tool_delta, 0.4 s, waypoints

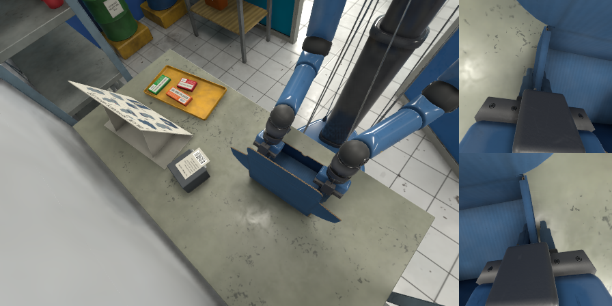R 21 797 335, -33 90 -30, -78 -8 63, 21. L 212 792 178, -29 88 -36, -78 0 63, 13. Base. Camera 820, -11 90 43, 99 13 0

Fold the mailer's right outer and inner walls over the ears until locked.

R498498509505504504500 L498503505500500500497 B500500500
